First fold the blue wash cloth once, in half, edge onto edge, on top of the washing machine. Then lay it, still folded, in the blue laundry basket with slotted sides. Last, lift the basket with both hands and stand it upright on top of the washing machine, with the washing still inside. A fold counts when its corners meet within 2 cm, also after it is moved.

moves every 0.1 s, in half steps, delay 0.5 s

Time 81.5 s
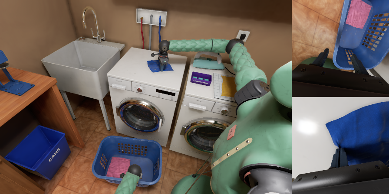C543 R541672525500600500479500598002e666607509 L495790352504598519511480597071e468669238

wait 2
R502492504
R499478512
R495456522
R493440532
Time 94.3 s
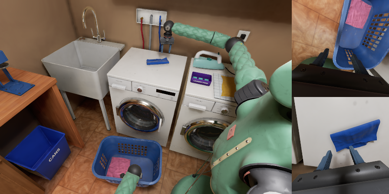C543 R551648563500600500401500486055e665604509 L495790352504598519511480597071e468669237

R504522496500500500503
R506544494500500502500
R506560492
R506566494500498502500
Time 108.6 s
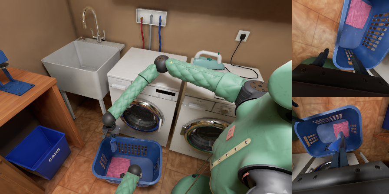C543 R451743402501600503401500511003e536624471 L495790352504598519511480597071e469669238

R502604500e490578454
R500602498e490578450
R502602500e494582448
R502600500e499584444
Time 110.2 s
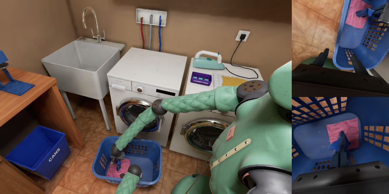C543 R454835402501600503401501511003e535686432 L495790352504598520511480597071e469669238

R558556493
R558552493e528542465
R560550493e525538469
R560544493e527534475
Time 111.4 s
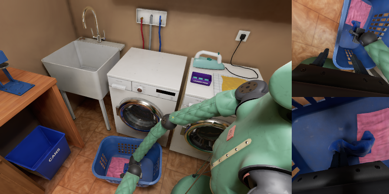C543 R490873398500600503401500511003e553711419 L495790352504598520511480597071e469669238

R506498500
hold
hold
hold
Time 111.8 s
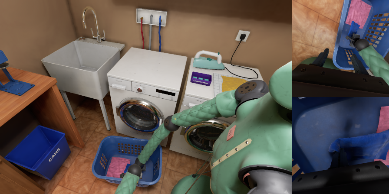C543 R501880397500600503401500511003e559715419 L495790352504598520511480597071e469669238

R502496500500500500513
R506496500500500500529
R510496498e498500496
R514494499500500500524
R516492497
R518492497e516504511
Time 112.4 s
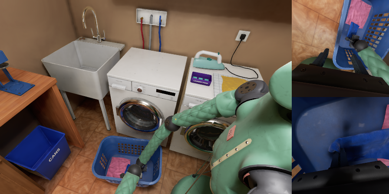C543 R503881397501600503401500511003e560716419 L495790352504598519511480597071e469669238

R512486497e515504515
R508476500e509496522
R502458502
R504442498
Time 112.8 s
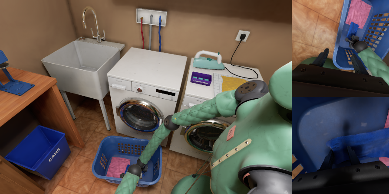C543 R505881397501600503401500511042e559715421 L495790352504598520511480597071e469669238

R506436500
R508440498
R504454498
R502468500
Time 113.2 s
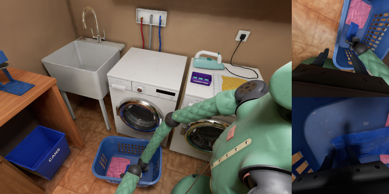C543 R507876396501600503401500511042e560712430 L495790352504598519511480597071e469669238

R504484500
hold
hold
hold
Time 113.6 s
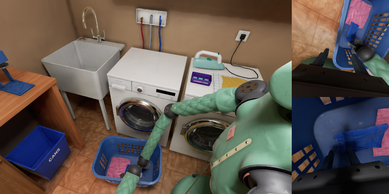C543 R508865396500600503401500511042e559705440 L495790352504598519511480597071e469669238

hold
hold
R500498498
hold
R500498500
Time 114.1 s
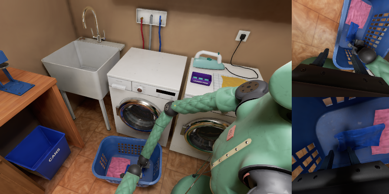C543 R508862396501600503401500511042e559702444 L495790352504598519511480597071e469669238

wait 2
R506500498498502498500
R512504499494506496492e500508490
R520510499488508491500
R526516497485512487490
R530520497483514483500
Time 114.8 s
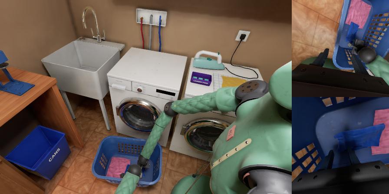C543 R508862396501600503401500511042e559703443 L495790352504598519511480597071e469669238

R530518497483512483492
R532518497483512483500
R528520497483514485496
R500498500500500500500
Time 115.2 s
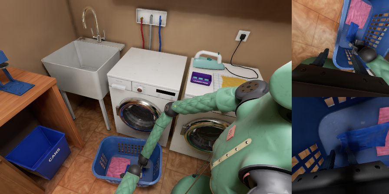C543 R512865396507600495402508517026e561705443 L495790352504598519511480597071e469669238

hold
hold
R502496500
hold
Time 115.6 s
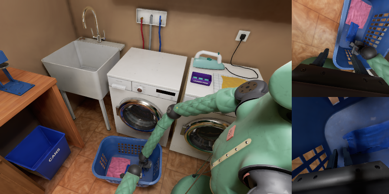C543 R516868395514598486404517521014e565708442 L495790352504598519511480597071e469669238

R502498502500500500497
R502500500500500494497
R506502496498498490500
R506504492499498484500
R508506496499498480500
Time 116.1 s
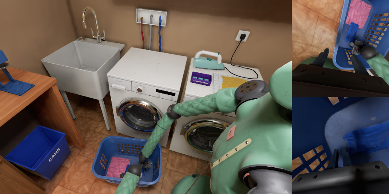C543 R516868395515598486404517521014e565708441 L495790352504598519511480597071e469669238

R508508492497498478500
R512512497495498480500
R514520497491500486500
R514526503486504491500
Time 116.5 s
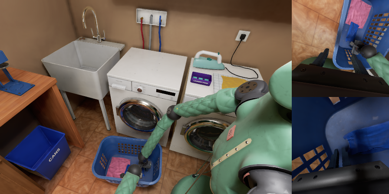C543 R516868395519597486404521520011e565709439 L495790352504598519511480597071e469669238

R514528503484506497500
R512526505486506501500
R510520504488506501500
R510514502490504502500
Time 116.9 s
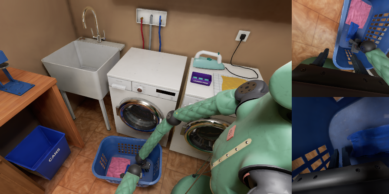C543 R518871394534593484409537518011e564714429 L495790352504598519511480597071e469669238

R506504500
R504498500
R500494500500500502500
hold
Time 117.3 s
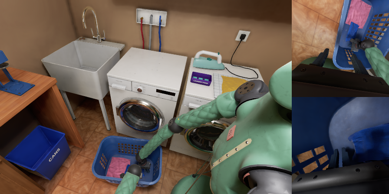C543 R521878394537589472411542517011e567721418 L495790352504598519511480597071e469669238

hold
R502494500
R502494500500500500503
R498490498500502498500
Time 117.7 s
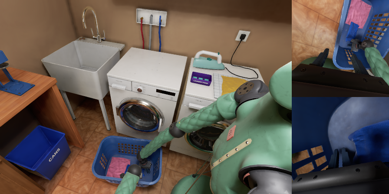C543 R522880395536588468411542517011e568724412 L495790352504598520511480597071e469669238

R494484494502504496506
R486470491506510494500 L500500500
R476456489508514490504 L500502502
R460444490513520489500e465474522 L500504502
R444438490517524487504e454468508 L498506502
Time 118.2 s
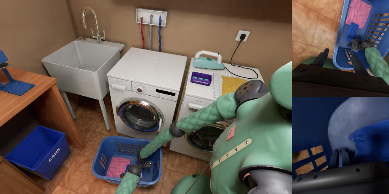C543 R522880395535588467411542517011e568724412 L495790352504598519511480597071e469669238

R432434499519526487500e450468498 L498506500
R430436503521524487504e451472486 L500506500
R426438509523524489500e449472480 L500506500500500502500
R425440513522526491504e449472474 L498508502
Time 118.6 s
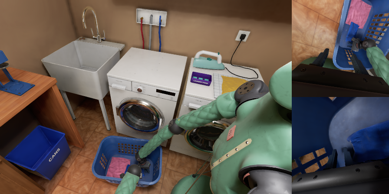C543 R519875393537587469414545525021e567721418 L495791352504598519511480597071e469669238

R427440519522526493500 L498508502
R427440525524524493504 L500508500
R429442529524524493500 L500508500
R433444531524524495503 L500508500
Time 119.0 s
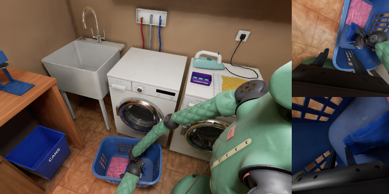C543 R505862392541588474426548546029e557712422 L494793352504598520511480597071e469670239

R436444537526524497500 L500508500502500502500
R442446539524524499504 L500510502
R444444542524526499500 L500510502
R450444544524526499504e465474474 L500508502
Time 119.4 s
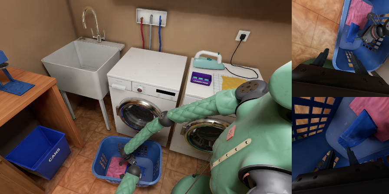C543 R488850397542589482440542568037e547705421 L494795353503598520511480597071e470671239

R454446548526524501500e469474481 L498510500
R453442556526524503504e475476485 L498512500
R463446556524524503500e481480487 L498512500
R469448559524524503505e482482491 L500512502
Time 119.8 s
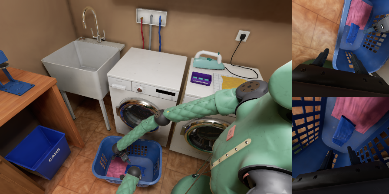C543 R473839404542590491455529585044e539698419 L493798353503598520511480597071e470673240

R473448563524526505500 L500516502
R477450567524526507506 L500516502
R487454573524526507500 L500520502
R495460578524524507505 L500522502500500502500
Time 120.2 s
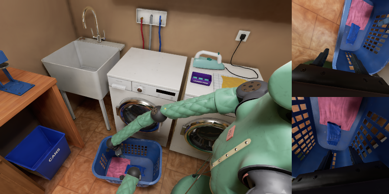C543 R461826417540592501475510596052e532688422 L493801353502598520511479597071e471675241

R504472582522520507500 L498524500
R515486575516516507500e507496514 L496526500
R519498559510510506500 L498522500
R514504537506504504500 L500514500
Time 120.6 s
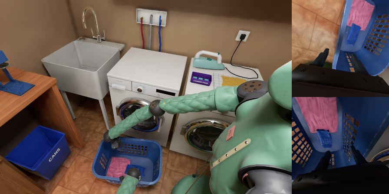C543 R455817429538592509492493599063e530682428 L492805353502598520511480597071e472676242

R509504516 L502506500502500500500
R506498504500500500503
hold
R502496500
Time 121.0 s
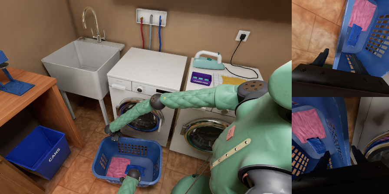C543 R456812446535592518509478597068e532677438 L492810353502598520511480597071e473680244

L500496500
hold
hold
hold
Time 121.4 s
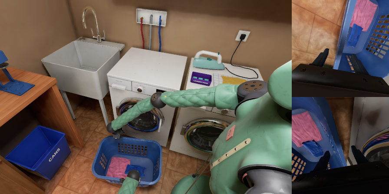C543 R457813451534592519511476596068e533677440 L492813353502598521511479597071e474681244

hold
hold
R504494500
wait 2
R502496498500500502497 L502500500500500502497
R506504500 L502508502
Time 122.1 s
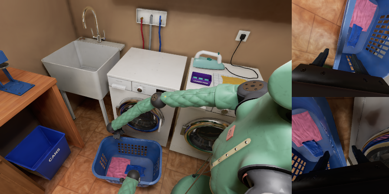C543 R457813451534592519511476596071e533677440 L491813354502598521511479597071e474681244

R510516504 L502518504500500500500
R514528505500498500495 L502530506500500500495
R518536505500498500491 L502540508500500500490
R520538507 L502544508
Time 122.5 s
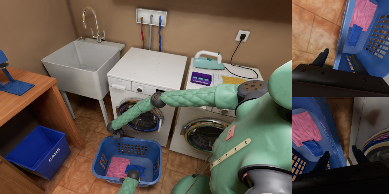C543 R458813451534592519511476596071e533677440 L491813353502598521511479597071e474681244

R520536505502500500497 L504542508
R518528503 L502534506e511520533
R516518503500500500500 L502524504
hold
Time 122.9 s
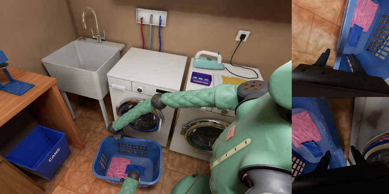C543 R459817452534592519511476597063e534680438 L492817354501598521511479597063e475684246

R508498500 L502502500500498500497
L500498500500498500497
R506494498500500500474 L502498498500500500475
R506494498
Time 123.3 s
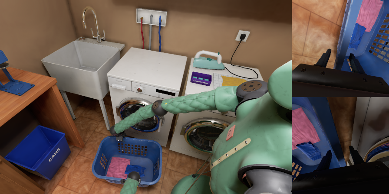C543 R462826453534592520510476596056e536688430 L492827356502598521511479597058e478689251

hold
L500496498
R506492504506500500500
hold
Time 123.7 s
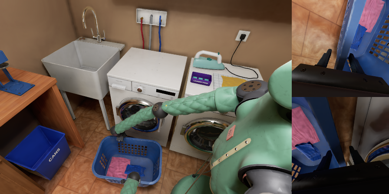C543 R463828454534592519510476597056e536690428 L492829357502598521510479597055e479690252

R506492504508498500490 L500496498500500500470
hold
hold
L502498494
